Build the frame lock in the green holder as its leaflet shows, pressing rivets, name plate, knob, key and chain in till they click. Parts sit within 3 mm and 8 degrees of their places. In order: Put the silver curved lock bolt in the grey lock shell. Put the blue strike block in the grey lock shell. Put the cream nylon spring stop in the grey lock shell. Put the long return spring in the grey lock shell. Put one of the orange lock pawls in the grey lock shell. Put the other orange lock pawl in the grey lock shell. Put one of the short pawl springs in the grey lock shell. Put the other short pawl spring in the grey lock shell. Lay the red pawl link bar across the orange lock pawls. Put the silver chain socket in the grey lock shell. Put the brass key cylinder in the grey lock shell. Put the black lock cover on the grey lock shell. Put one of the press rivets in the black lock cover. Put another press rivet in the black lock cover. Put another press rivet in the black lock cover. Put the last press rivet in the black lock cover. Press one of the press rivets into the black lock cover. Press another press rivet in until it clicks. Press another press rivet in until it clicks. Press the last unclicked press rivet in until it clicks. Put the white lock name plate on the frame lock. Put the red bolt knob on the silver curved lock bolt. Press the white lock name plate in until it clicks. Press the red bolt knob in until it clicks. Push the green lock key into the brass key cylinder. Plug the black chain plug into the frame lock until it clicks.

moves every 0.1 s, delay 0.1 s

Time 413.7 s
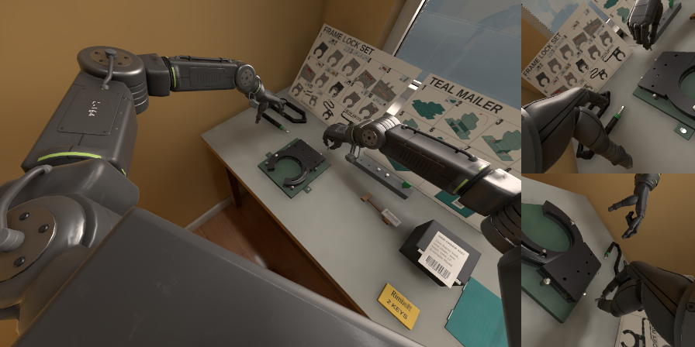C558 R560629362511597522433491573001t512530604i513549605m506537558r491534551l482534546e604570269 L511621388500600500410500456081t513511603i520411604m506410605r491467555l482467550e436553332

R443501516501500501500
R453504513
R462506510502500501500
R473506506
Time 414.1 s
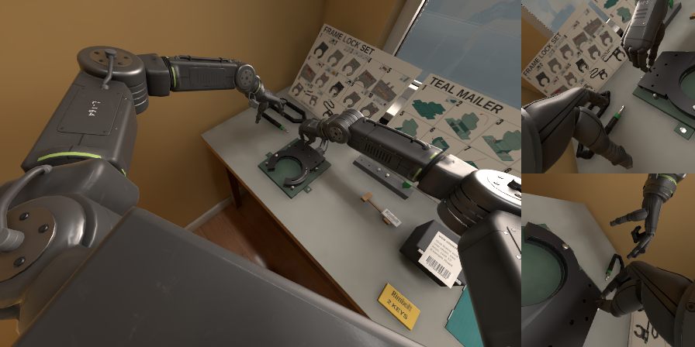C558 R541630367510597522433490573001t512530604i513549605m506537558r491534551l482534546e592572278 L511621388500600500410500456081t513511603i520411604m506410605r491467555l482467550e436553332

R482505503
R491503501
Rt502505499m500500499r500501499
hold
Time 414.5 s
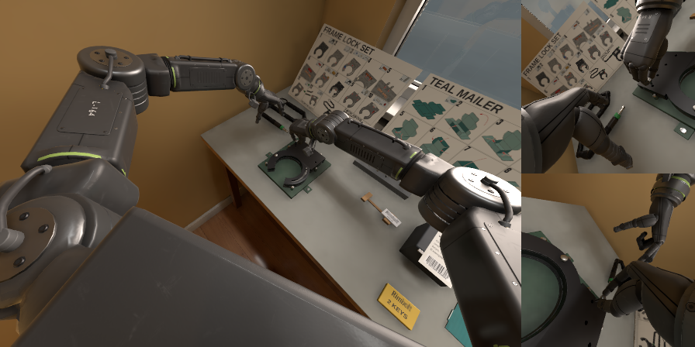C558 R535632369510597523433489573001t512530604i513549605m506537558r491534551l482534546e586574281 L511621388500600500410500456081t513511603i520411604m506410605r491467555l482467550e436553332

hold
hold
hold
hold
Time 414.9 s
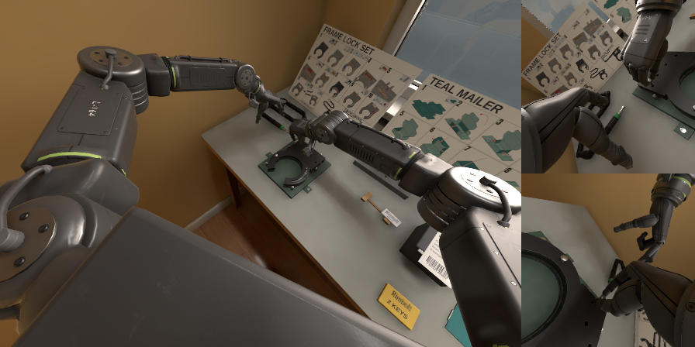C558 R535632369510597523433489573001t514529605i513549605m506537557r491535551l482534546e585574281 L511621388500600500410500456081t513511603i520411604m506410605r491467555l482467550e436553332

hold
hold
Rt500505498
hold
R501499498
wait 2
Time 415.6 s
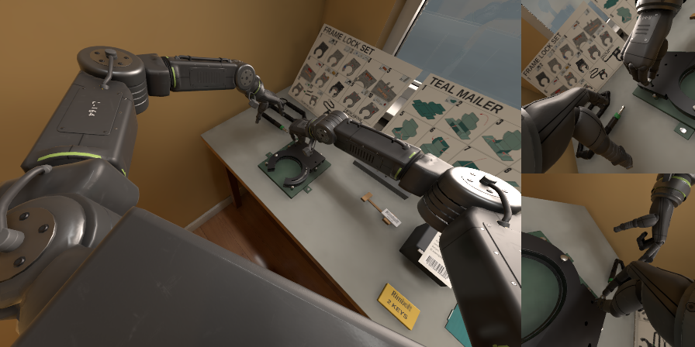C558 R535632369510597523433489573001t514529604i513549605m506537557r491535551l482534546e585574281 L511621388500600500410500456081t513511603i520411604m506410605r491467555l482467550e436553332

hold
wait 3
Rt499505499
hold
hold
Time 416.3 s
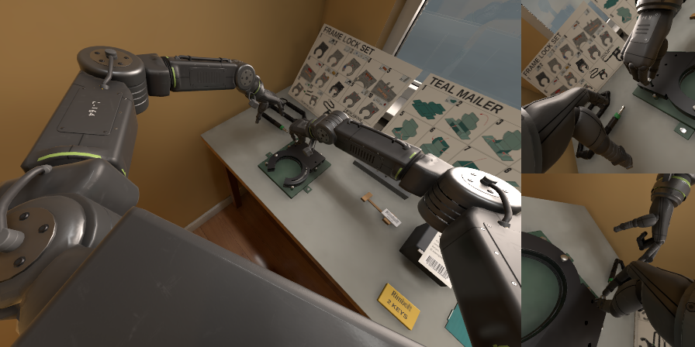C558 R535632369510597523433489573001t513529604i513549605m506537557r491535551l482534546e585574281 L511621388500600500410500456081t513511603i520411604m506410605r491467555l482467550e436553332

hold
hold
hold
R500501496
R501503495
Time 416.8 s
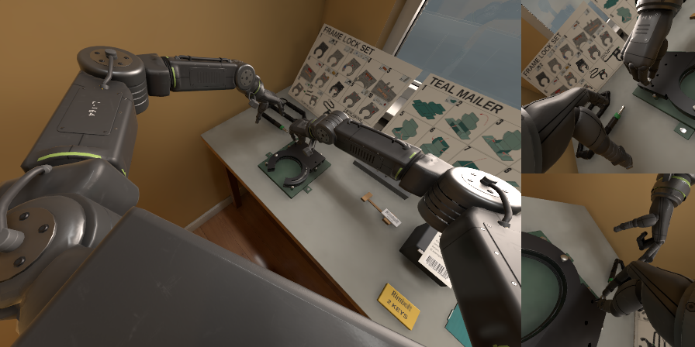C558 R535632369510597523433489573001t512529605i513549605m506537557r491535551l482534546e585574281 L511621388500600500410500456081t513511603i520411604m506410605r491467555l482467550e436553332

R501504496
R500504499
R500503501
R500503501
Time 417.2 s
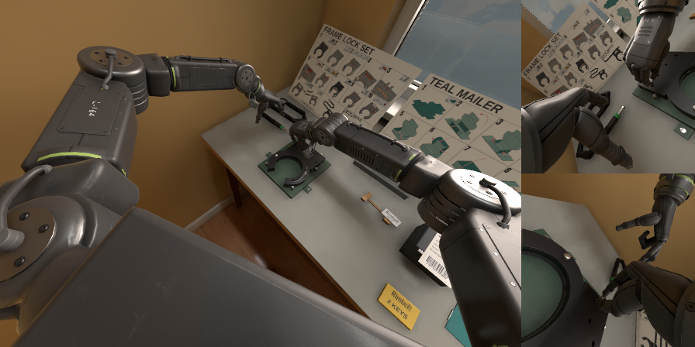C558 R535633369510597523433489573001t512529605i513549605m506537557r491535551l482534546e586575281 L511621388500600500410500456081t513511603i520411604m506410605r491467555l482467550e436553332

hold
hold
hold
R500499498
